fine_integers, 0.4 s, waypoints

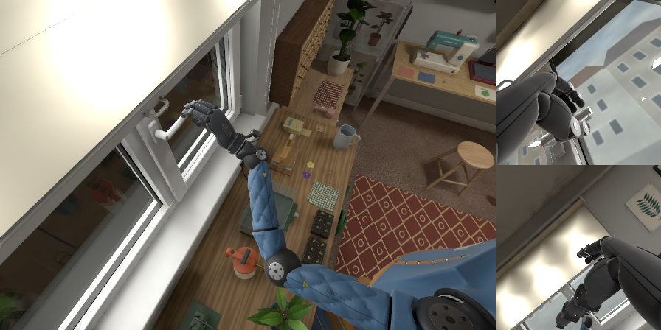R 384 -99 1860, -13 99 0, 94 12 31, 96, tips 17 -13 122, 29 106 124, 6 107 125, -18 107 121. L 694 556 1586, 70 70 -17, -12 -12 -99, 28, tips 17 -24 124, 25 -69 125, 6 -69 125, -15 -69 121. Camera 182 591 2075, 51 -21 -84, -35 -94 2
38430,-9865,186044,-9337,-14767,-13490,9600,1682,-1267,12194,2905,10594,12350,560,10698,12462,-1797,10677,12109,69359,55648,158571,-16417,6810,-5700,2801,1654,-2437,12382,2550,-6871,12469,560,-6907,12493,-1458,-6937,12108

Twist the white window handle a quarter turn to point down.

38209,-10105,186085,-9323,-14775,-13502,9600,1682,-1267,12195,2905,10594,12351,560,10697,12462,-1797,10676,12109,69825,56146,156159,-16117,7255,-5157,2819,1659,-2413,12387,2516,-6889,12472,560,-6921,12498,-1497,-6962,12114
